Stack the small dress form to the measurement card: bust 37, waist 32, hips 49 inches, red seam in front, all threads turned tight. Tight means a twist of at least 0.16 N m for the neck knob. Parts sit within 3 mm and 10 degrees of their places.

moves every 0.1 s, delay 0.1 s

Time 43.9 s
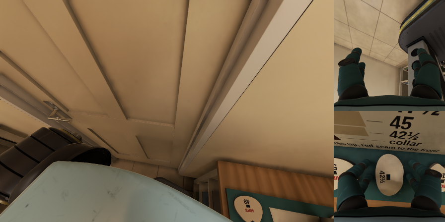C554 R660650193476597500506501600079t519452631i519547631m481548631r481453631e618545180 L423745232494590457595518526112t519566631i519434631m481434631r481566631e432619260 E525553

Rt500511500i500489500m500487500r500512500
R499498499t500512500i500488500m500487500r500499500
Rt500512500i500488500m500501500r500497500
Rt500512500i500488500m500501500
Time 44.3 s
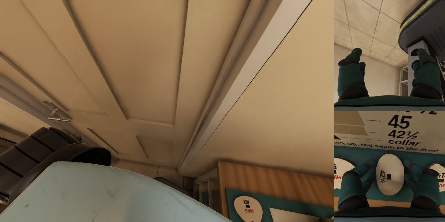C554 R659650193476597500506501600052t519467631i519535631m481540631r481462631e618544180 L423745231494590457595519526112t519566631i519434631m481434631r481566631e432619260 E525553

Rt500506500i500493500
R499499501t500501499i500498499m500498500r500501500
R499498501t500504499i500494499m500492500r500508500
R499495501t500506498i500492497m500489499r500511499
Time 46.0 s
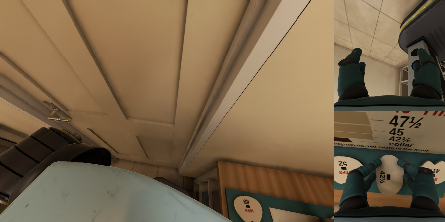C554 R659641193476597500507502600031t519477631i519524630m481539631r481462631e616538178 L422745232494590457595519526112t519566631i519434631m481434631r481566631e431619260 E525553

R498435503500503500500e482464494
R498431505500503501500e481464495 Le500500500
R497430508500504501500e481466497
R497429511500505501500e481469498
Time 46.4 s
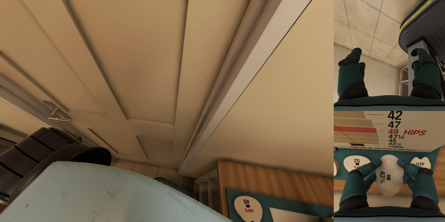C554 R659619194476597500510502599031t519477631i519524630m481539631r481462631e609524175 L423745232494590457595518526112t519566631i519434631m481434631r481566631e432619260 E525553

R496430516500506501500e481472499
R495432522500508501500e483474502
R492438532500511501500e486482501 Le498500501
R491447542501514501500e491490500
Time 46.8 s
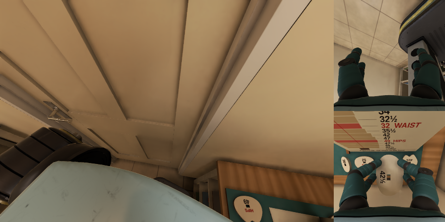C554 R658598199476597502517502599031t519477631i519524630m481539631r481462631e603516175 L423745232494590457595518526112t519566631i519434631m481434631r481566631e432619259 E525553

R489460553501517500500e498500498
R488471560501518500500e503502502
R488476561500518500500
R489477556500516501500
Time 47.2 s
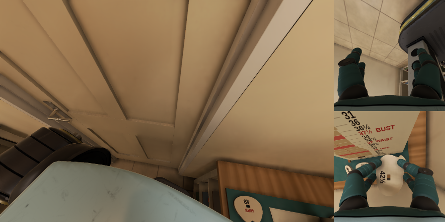C554 R655585215477597506534502594031t519477631i519524630m481539631r481462631e603515176 L423745232494590457595518526112t519566631i519434631m481434631r481566631e431619260 E525553

R490476544501512501500
R492477531501508501500
R495483518501505500500e502500502
hold
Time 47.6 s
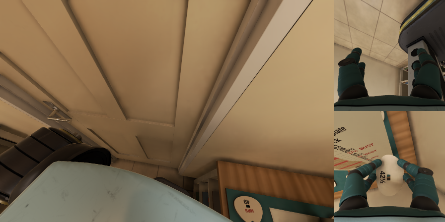C554 R653578228478597509545503589031t519477631i519524630m481539631r481462631e604514178 L423745231494590457595519526112t519566631i519434631m481434631r481566631e431619260 E525553

hold
R499499501501500500500
hold
hold
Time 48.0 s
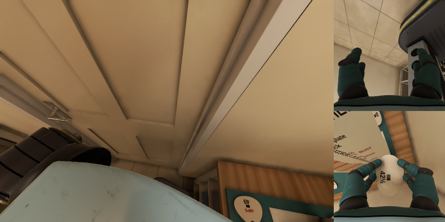C554 R652576230478597510547502588031t519477631i519524630m481539631r481462631e604514179 L423745232494590457595519526112t519566631i519434631m481434631r481566631e432619259 E525553

B499500496
B497499484
B493497467
B489496451
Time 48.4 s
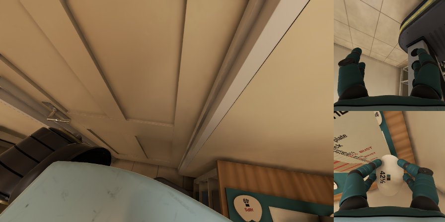C554 R652576230478597510547502588031t519477631i519524630m481539631r481462631e604514175 L423745231494590457595519526112t519566631i519434631m481434631r481566631e433619259 E525553

B486495440
B485495432
B484495429
B485495432
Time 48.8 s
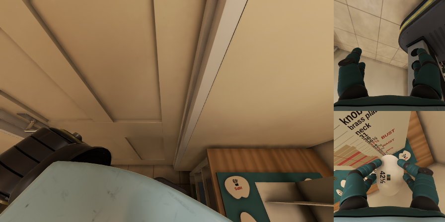C554 R652576230478597510547502588031t519477631i519524630m481539631r481462631e604514178 L422745231494590457595519526112t519566631i519434631m481434631r481566631e432619259 E525553

B486496440
B489497451
B492498466
B497498483
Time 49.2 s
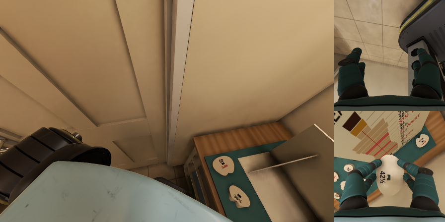C554 R652576231478597510547501588031t519477631i519524630m481539631r481462631e604514179 L422745232494590457595519526112t519566631i519434631m481434631r481566631e432619260 E525553

B498498489
B497497481
B494495464
B491492448
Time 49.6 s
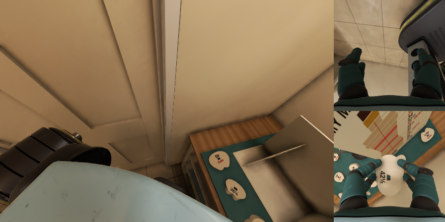C554 R652576230478597510547502588031t519477631i519524630m481539631r481462631e604514177 L423745231494590457595519526112t519566631i519434631m481434631r481566631e432619258 E525553

B488490436
B487489430
B487489429
B488490433
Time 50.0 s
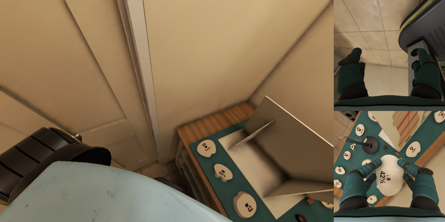C554 R652576230478597510547502588031t519477631i519524630m481539631r481462631e603514175 L422745232494590457595519526112t519566631i519434631m481434631r481566631e433619261 E525553

B490492441
B492493454
B495495470
B498498487
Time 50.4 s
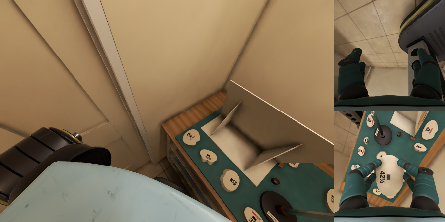C554 R652576231478597510547501588031t519477631i519524630m481539631r481462631e604514179 L422745232494590457595518526112t519566631i519434631m481434631r481566631e432619260 E525553

hold
hold
hold
hold
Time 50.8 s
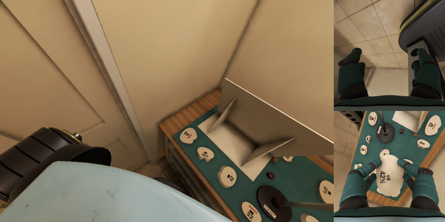C554 R652576230478597510547502588031t519477631i519524630m481539631r481462631e604514178 L423745231494590457595518526112t519566631i519434631m481434631r481566631e432619259 E525553

hold
hold
hold
hold
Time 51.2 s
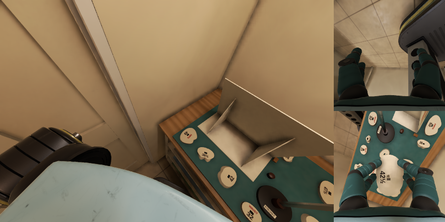C554 R652576230478597510547502588031t519477631i519524630m481539631r481462631e604514179 L423745232494590457595519526112t519566631i519434631m481434631r481566631e432619260 E525553

R497508508500502500500
R496517517500504500500
R494526531500508500500
R493532541500511500500
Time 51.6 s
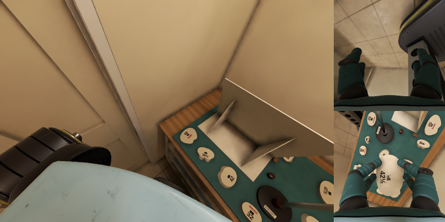C554 R652578232478597510549502587031t519477631i519524630m481539631r481462631e605515179 L423745232494590457595518526112t519566631i519434631m481434631r481566631e432619259 E525553

R492539546500513500500e518509519
R492545547500513499500e520512521 Le500500500
R492550544501513499500e520516522
R493554540501512499500e521521521 Le498500501
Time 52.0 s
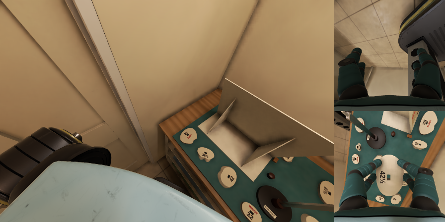C554 R650590246479597512559503581031t519477631i519524630m481539631r481462631e611518185 L423745231494590457595518526112t519566631i519434631m481434631r481566631e433619259 E525553

R494558535501511500500e521525521
R494560531501511500500
R495562528501510500500
R496563525501510499500
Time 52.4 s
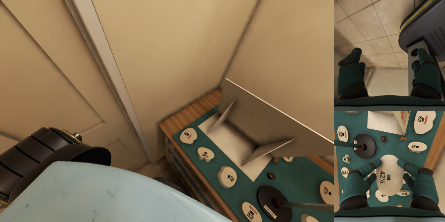C554 R648611259481597515570503571031t519477631i519524630m481539631r481462631e619528194 L423745231494590457595519526112t519566631i519434631m481434631r481566631e432619259 E525553

R497560521501509499500e516533521
R497556518501508499500e512526523
R498546514501507499500
R498538510501506499500
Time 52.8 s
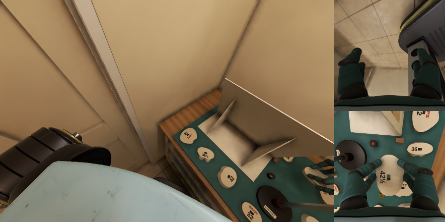C554 R647628265483597516576503565031t519477631i519524630m481539631r481462631e623536199 L422745231494590457595519526112t519566631i519434631m481434631r481566631e432619259 E525553

R498531506
R499528502
R499529500
R499529499
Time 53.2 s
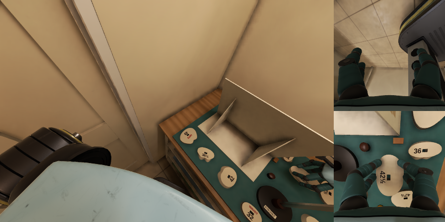C554 R647639268484597517579502561031t519477631i519524630m481539631r481462631e625540205 L423745231494590457595519526112t519566631i519434631m481434631r481566631e432619259 E525553

R499526500
R499521500t500504499i500496499m501493499r501506499
Rt500501500i500499500m500497500r500502500
R499504499t500499500i500501500m500501500r500499500
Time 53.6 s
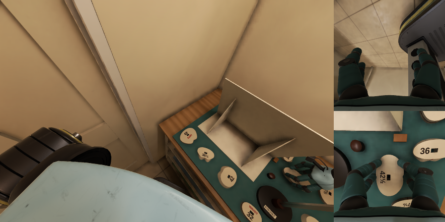C554 R647649268484597518579502561031t519477631i519524630m481539631r481462631e625545210 L423745231494590457595519526112t519566631i519434631m481434631r481566631e432619259 E525553

Rt500496500i500504500m500503500r500497500
Rt500494500i500506500m500505500r500495500
Rt500479500i500520500m500517500r500483500
Rt500479500i500520500m500515500r500486500
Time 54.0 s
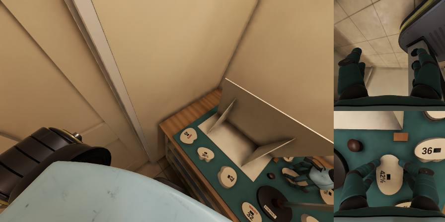C554 R647649268484597518579502561038t519473631i519527631m481542631r481459631e626545210 L423745231494590457595519526112t519566631i519434631m481434631r481566631e432619259 E525553

Ri500516500m500507500r500493500
Ri500508500m500497500r500503500
R499494500m500494500r500505500
R499484500m500495500
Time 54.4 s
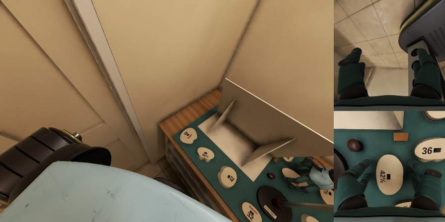C554 R647649268484597518579502561077t519453631i519546631m481553631r481448631e626545209 L423745231494590457595519526112t519566631i519434631m481434631r481566631e432619259 E525553

R499472500
R498462499
R499459499r500501500e496484482
R498462499
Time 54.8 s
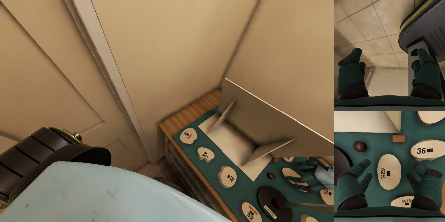C554 R647643268484597518579501561078t519452631i519547631m481548631r481452631e625542206 L423745231494590457595519526112t519566631i519434631m481434631r481566631e432619259 E525553

R499471499
R499483500
hold
R499497500
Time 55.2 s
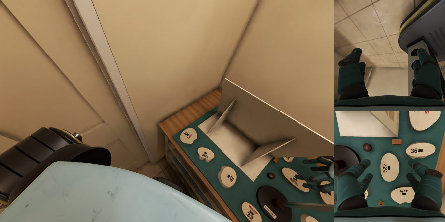C554 R647633268485597518579501561078t519452631i519547631m481548631r481452631e624539201 L423745231494590457595518526112t519566631i519434631m481434631r481566631e433619259 E525553

hold
hold
hold
R501498499501501501500
R506495498503501502500
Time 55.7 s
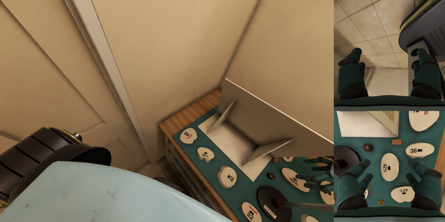C554 R647632268484597518579502561078t519452631i519547631m481548631r481452631e624538201 L423745231494590457595519526112t519566631i519434631m481434631r481566631e433619259 E525553

R513491496507502503500e500520480
R519488493511503505500e498533470
R523488490515503508500e496548464
R521493487519503511500e492561466
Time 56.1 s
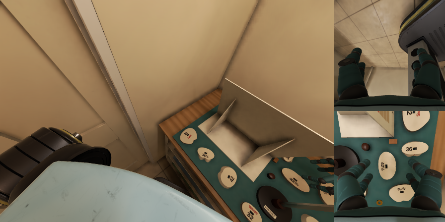C554 R652629267480594528581500559078t519452631i519547631m481548631r481452631e624547193 L423745231494590457595519526112t519566631i519434631m481434631r481566631e432619259 E525553

R514501487521502514500e488571473
R504510489522501517500e483575482
R492516495523499518500e481575494
R483520502522498518500e480569504
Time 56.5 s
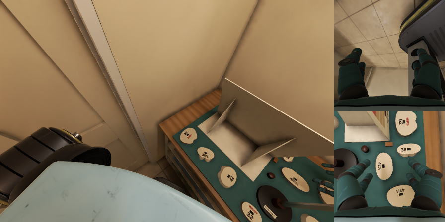C554 R655630264465580549582500558078t519452631i519547631m481548631r481452631e619569186 L422745232494590457595519526112t519566631i519434631m481434631r481566631e432619260 E525553

R478519506519497516500e481558510
R480516508514497512500e485543513
R485510506509498508500
R491505504
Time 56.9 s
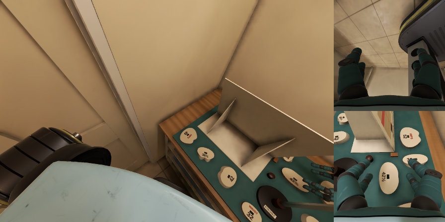C554 R650635265453564561580502560078t519452631i519547631m481548631r481452631e615583188 L422745232494590457595519526112t519566631i519434631m481434631r481566631e432619260 E525553

hold
hold
hold
R499507500500499499500
R499516499
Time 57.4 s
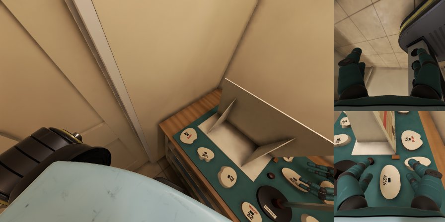C554 R648636266451562562580502560078t519452631i519547631m481548631r481452631e613586190 L423745231494590457595519526112t519566631i519434631m481434631r481566631e432619259 E525553

R499525499
R499528500
R499526500
R498521500t500507500i500494500m500495500r500506500
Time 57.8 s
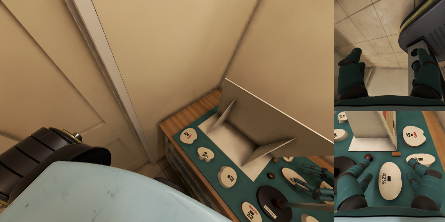C554 R648642266451562561579502561078t519452631i519547631m481548631r481452631e613589192 L423745231494590457595519526112t519566631i519434631m481434631r481566631e432619259 E525553

R499514500t500513500i500488500m500489500r500512500
R499508500t500513500i500488500m500489500r500512500
R499503500t500512500i500488500m500489500r500512500
Rt500512500i500488500m500498500r500503500
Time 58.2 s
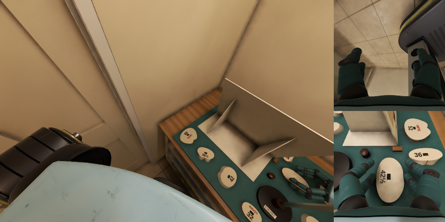C554 R648648266451562561579502561058t519464631i519538631m481540631r481461631e612591195 L423745231494590457595519526112t519566631i519434631m481434631r481566631e432619259 E525553

Rt500512500i500488500m500501500r500499500
Rt500501500i500495500m500499500r500501500
Rt500499499i500498499m500493499r500507499
Rt500500499i500497498m500490499r500510499
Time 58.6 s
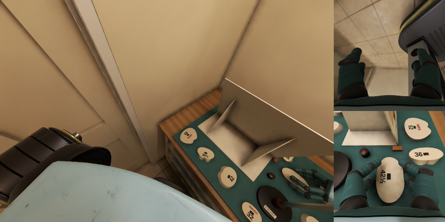C554 R648648266451562561579502561036t519474631i519526631m481540631r481461631e612591195 L423745231494590457595519526112t519566631i519434631m481434631r481566631e432619259 E525553

R499497500t500505499i500494498m500488499r500512499
R499495500i500495499r500512499
R499491500
R499488500t500501500
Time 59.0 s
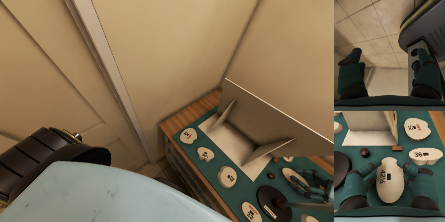C554 R648648266451562561579502561027t519478630i519522629m481539631r481463631e612591195 L423745231494590457595519526112t519566631i519434631m481434631r481566631e432619259 E525553

R499486500
R499486499
R499490499
hold
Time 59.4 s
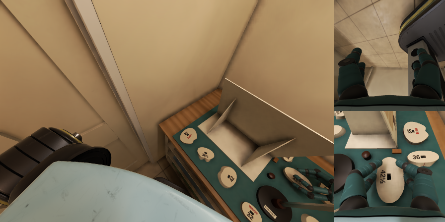C554 R648644266451562561579502561026t519478630i519521629m481539631r481463631e612590193 L423745231494590457595519526112t519566631i519434631m481434631r481566631e432619259 E525553

hold
hold
R499499500
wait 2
R499486500
R498471499
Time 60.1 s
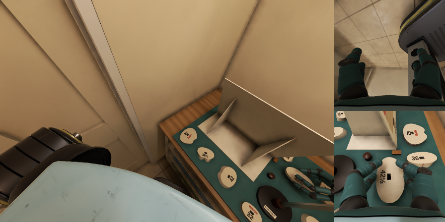C554 R648643266451562561579502561026t519478630i519521629m481539631r481463631e613589193 L423745231494590457595519526112t519566631i519434631m481434631r481566631e432619259 E525553

R497452499
R496440498
R494431497
R492427496e503477480
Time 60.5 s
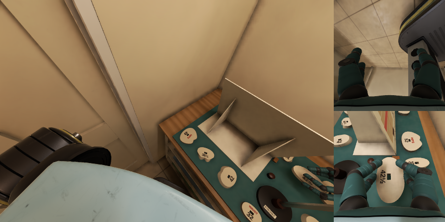C554 R648631266451562561579502561026t519478630i519521629m481539631r481463631e613585188 L423745231494590457595519526112t519566631i519434631m481434631r481566631e432619259 E525553

R490426495e501480482
R488426494e500485486
R485427492e499490489
R483427490e498493492 Le502500499
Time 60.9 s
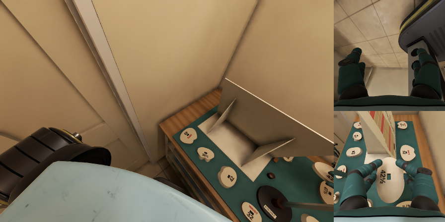C554 R646608264452562561579502561026t519478630i519521629m481539631r481463631e614578182 L423745231494590457595519526112t519566631i519434631m481434631r481566631e432619260 E525553

R479429487e497496493
R474431485501500501500e497499494
R468436480
R460444476
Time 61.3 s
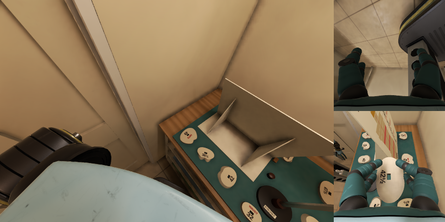C554 R639583260452562562580501561026t519478630i519521629m481539631r481463631e613577178 L423745231494590457595518526112t519566631i519434631m481434631r481566631e432619259 E525553

R452461471
R446482468e473521478
R448506468500500501500e462520468
R454524472e456520467
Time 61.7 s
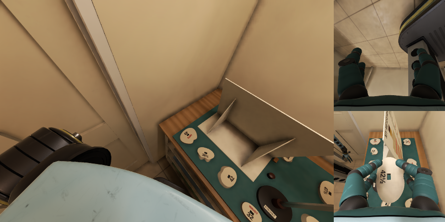C554 R624571251452562562580501560026t519478630i519521629m481539631r481463631e605583172 L423745231494590457595519526112t519566631i519434631m481434631r481566631e432619259 E525553

R466532479500500501500 Le502500499
R478531487
R489522494
hold
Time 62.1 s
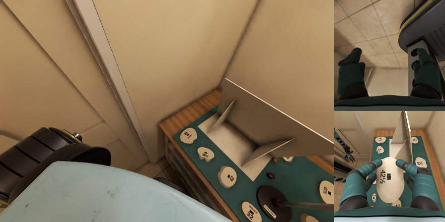C554 R615579245452562563580501560026t519478630i519521629m481539631r481463631e596589167 L423745232494590457595518526112t519566631i519434631m481434631r481566631e433619260 E525553

R498504500
R499501500
hold
hold
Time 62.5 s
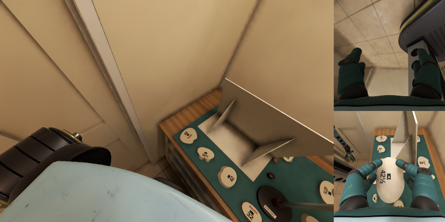C554 R613582244452561562580502560026t519478630i519521629m481539631r481463631e594590166 L423745232494590457595518526112t519566631i519434631m481434631r481566631e432619259 E525553

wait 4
R498500502
R497501503
R497502503
R498503502
R499503501
